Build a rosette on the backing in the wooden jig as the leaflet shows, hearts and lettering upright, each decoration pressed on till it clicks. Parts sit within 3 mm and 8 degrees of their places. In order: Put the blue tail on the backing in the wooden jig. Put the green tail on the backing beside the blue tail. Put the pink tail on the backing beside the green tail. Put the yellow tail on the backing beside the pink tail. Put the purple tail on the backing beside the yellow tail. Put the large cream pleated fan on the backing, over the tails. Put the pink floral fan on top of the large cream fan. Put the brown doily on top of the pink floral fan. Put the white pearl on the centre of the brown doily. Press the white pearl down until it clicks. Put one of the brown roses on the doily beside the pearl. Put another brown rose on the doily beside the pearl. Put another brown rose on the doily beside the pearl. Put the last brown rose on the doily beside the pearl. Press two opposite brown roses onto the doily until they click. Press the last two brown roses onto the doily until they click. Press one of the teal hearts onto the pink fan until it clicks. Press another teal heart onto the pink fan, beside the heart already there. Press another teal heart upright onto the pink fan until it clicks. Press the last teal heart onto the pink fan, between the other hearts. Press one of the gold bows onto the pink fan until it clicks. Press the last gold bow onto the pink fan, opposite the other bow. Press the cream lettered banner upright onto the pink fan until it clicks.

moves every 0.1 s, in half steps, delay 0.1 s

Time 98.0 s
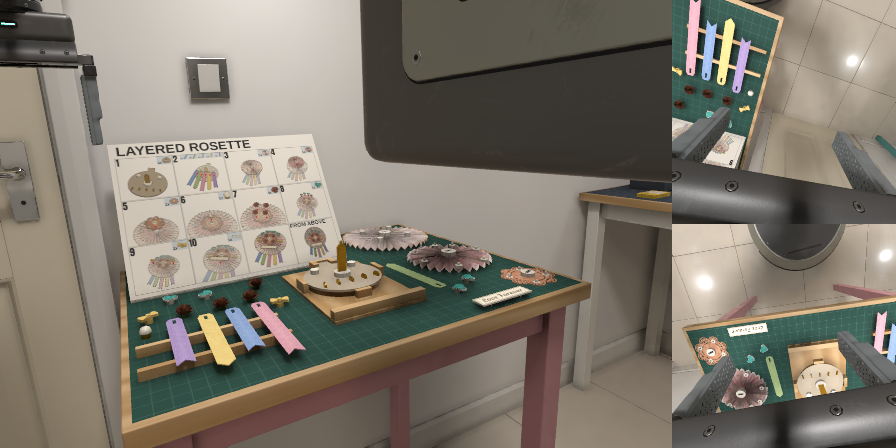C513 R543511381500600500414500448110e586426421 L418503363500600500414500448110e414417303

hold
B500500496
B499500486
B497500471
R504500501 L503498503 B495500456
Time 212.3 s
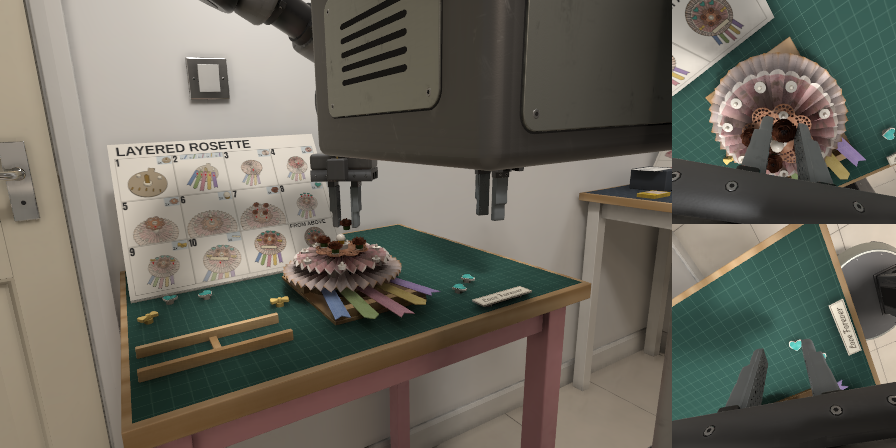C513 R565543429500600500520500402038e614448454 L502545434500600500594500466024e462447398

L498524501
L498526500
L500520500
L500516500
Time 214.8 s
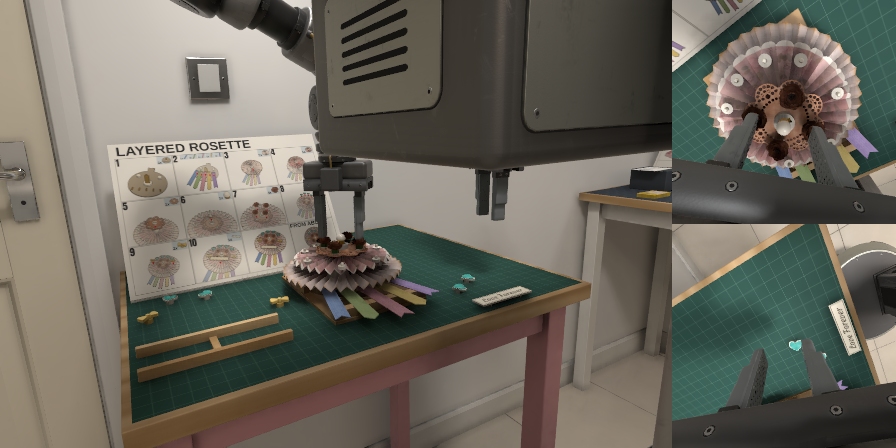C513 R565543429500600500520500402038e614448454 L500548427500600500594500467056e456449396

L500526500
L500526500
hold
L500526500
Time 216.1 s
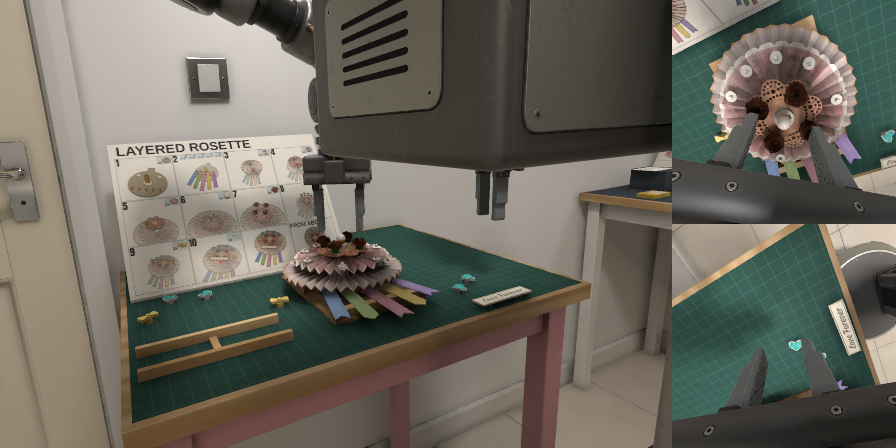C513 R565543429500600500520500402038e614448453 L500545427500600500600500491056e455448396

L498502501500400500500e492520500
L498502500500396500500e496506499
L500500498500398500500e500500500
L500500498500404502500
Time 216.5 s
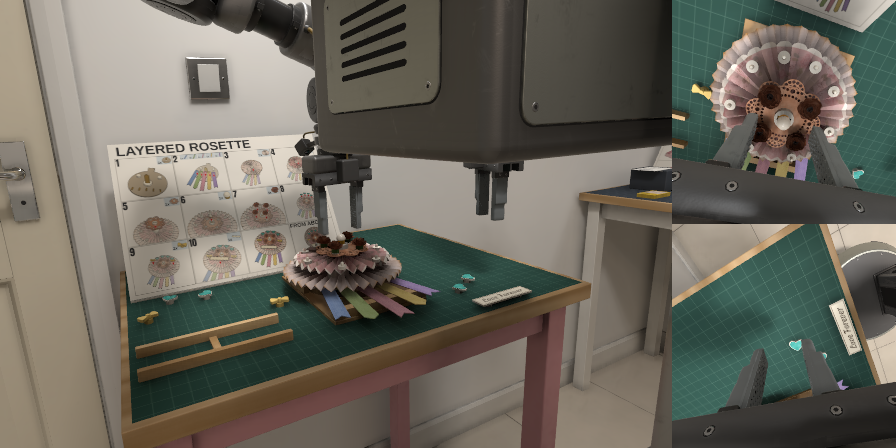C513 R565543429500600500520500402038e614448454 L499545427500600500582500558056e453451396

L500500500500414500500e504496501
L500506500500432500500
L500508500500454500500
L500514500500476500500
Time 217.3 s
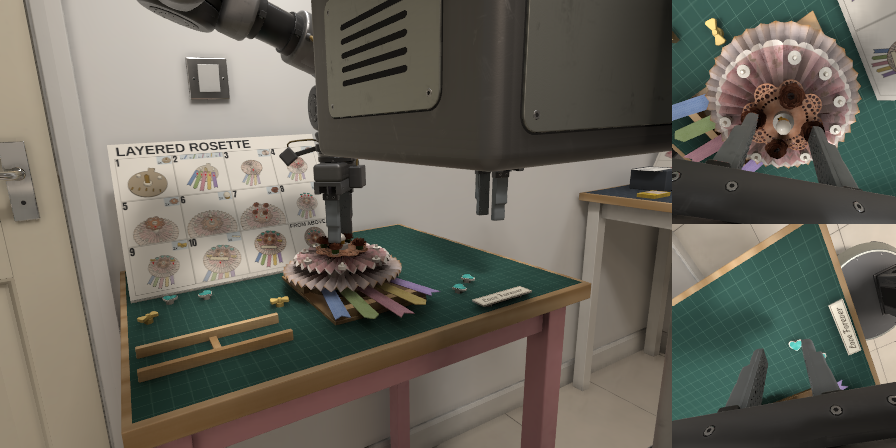C513 R565543429500600500520500402038e614448454 L500548427500600500533500594056e454453396

L500526500
L498526500
hold
hold
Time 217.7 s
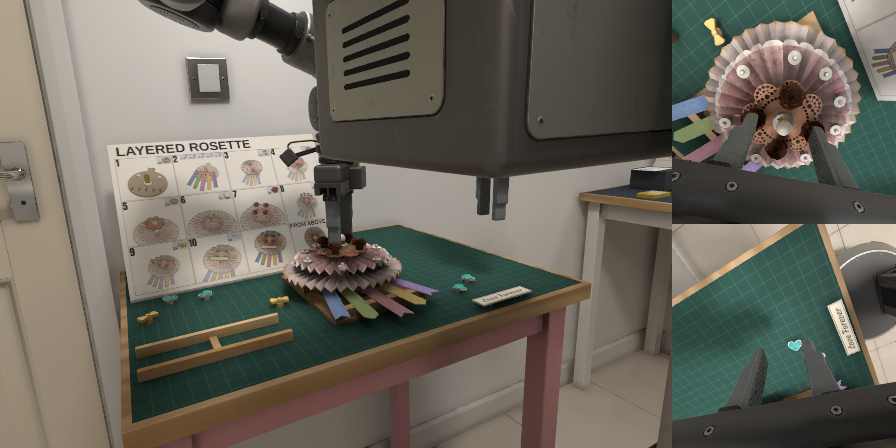C513 R565543428500600501520501402038e614448453 L500549427500600500533500594056e454454396

L500512500
L498498500
L490488498
L474480496
L442482493
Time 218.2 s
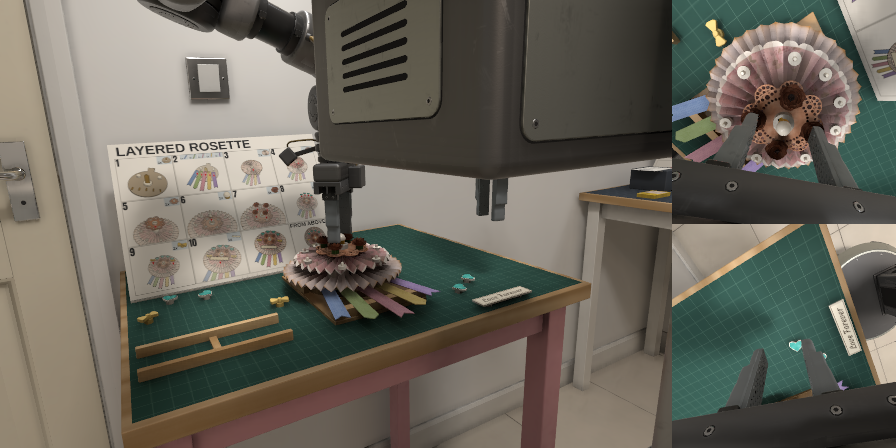C513 R565543429500600500520500402038e614449453 L499548427500600500533500594056e453453396

L411492487500500500496
L384502485
L376510485500502500500e414496455
L376520485500502500496e419500452
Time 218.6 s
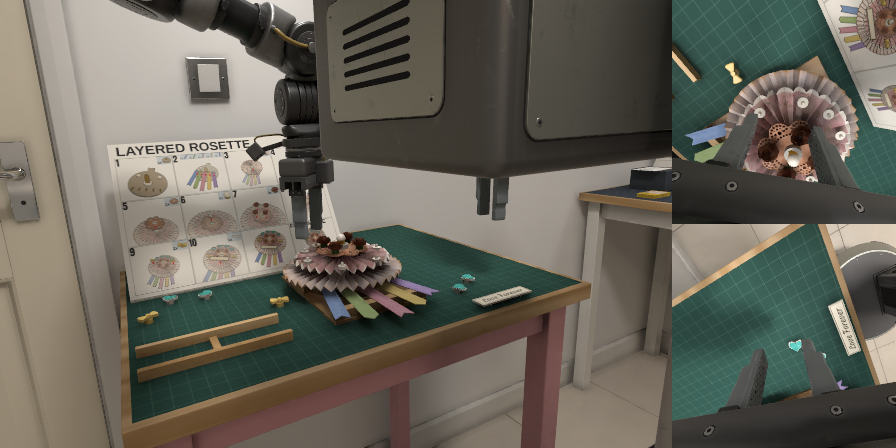C513 R565543429500600500520500402038e615448453 L483546425500600500533500594053e440451390

L381530482500502500496e425510452
L385540483500500500496e435522454
L388544486500500500496e446520459
L402542487500500500496e453522462
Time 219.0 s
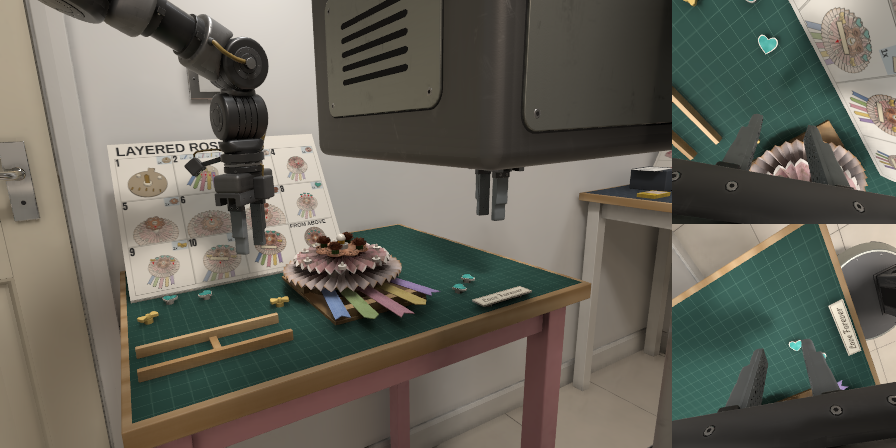C513 R565543429500600500520500402038e614448454 L458551422500600500534500594045e424453380

L420536489500500500496
L447524492500500502497
L466516496
L484506498
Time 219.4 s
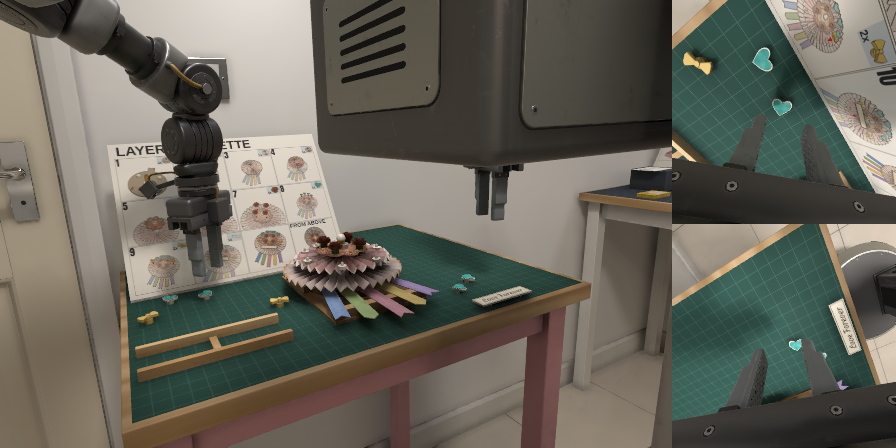C513 R565543429500600500520500402038e614448454 L441559420500600499534501594038e417457374

hold
hold
L500500500
hold
L500508500
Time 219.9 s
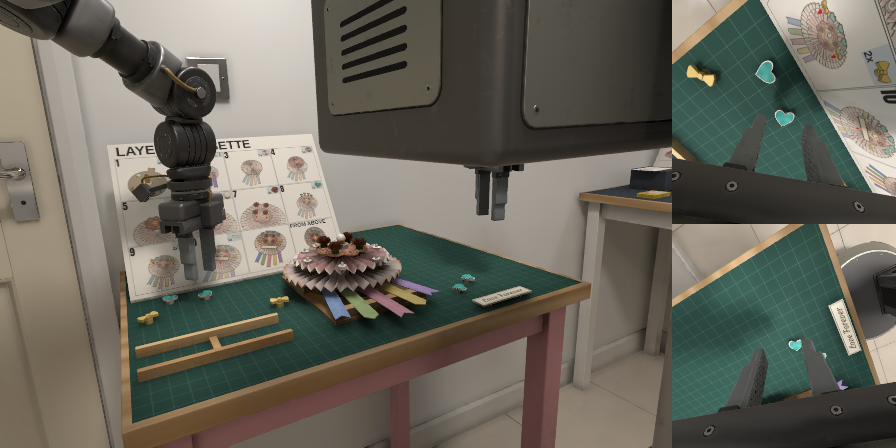C513 R565543429500600500520500402038e614448454 L439560419500600499534501594038e416457374

L502526500502500499500
L502540500
L500546500
L500538500500502500500
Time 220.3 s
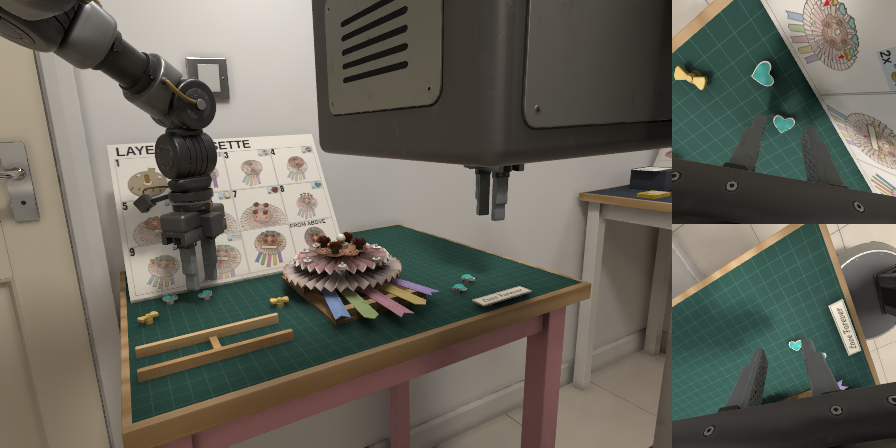C513 R565543429500600500520500402038e614448454 L439565419500600500534500594038e416461374

L500524500
L500510500
hold
hold
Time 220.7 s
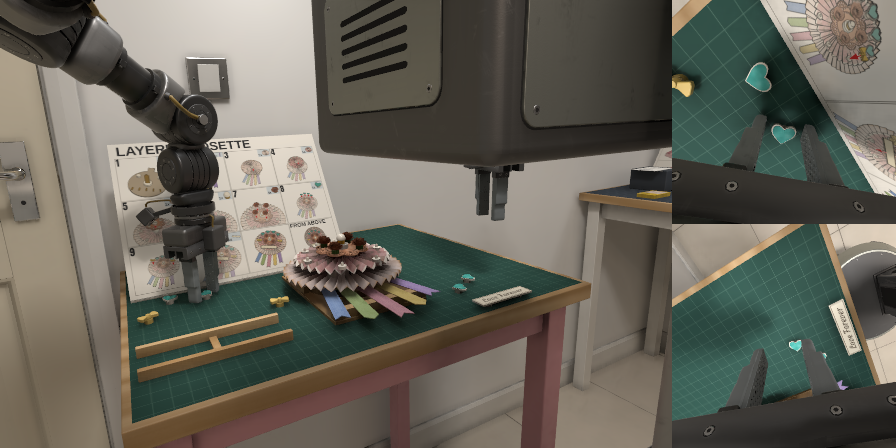C513 R565543429500600500520500402038e614448454 L440570419500600500535500594038e417465374

L500500500500500500476
hold
hold
hold
hold
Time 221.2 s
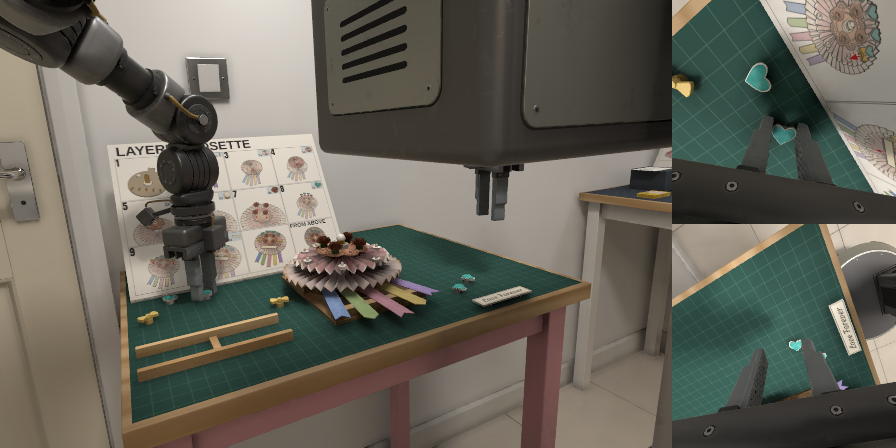C513 R565543429500600500520500402038e614448454 L440570420500600500535500594024e417465374

hold
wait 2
L508486502500502500500
L519472507500510500500
L548460515500524500500
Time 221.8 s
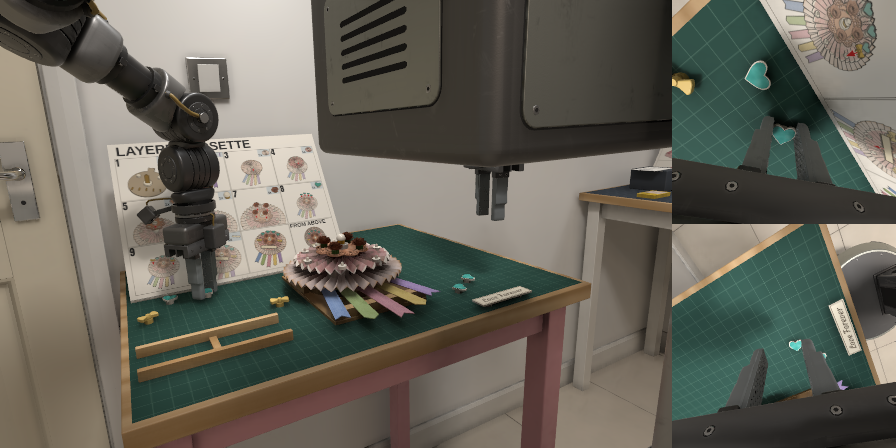C513 R565543429500600500520500402038e614448454 L440568420500600500536500593023e417464375

L577458522500538500500
L600454530500548500500e560458549
L608452531500552500500
L609450534500554500500
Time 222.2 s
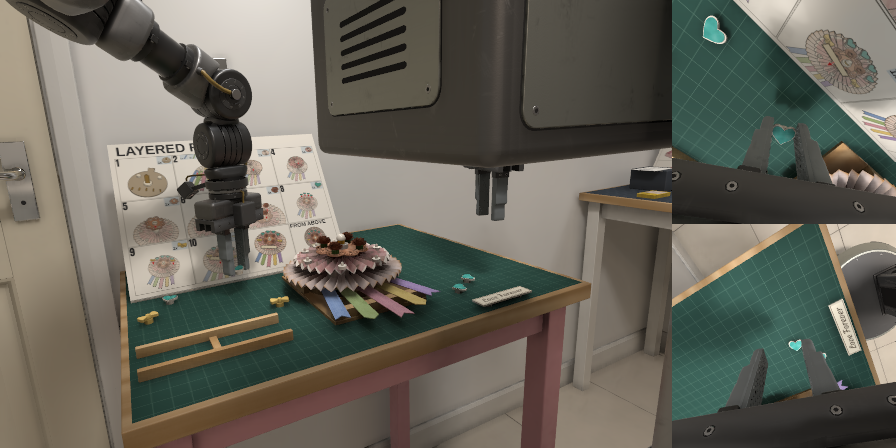C513 R565543429500600500520500402038e614448454 L456559425500600500560500580023e425458381

L606454531500552500500
L591460525500544500500
L575466522500538500500
L554476517500528500500
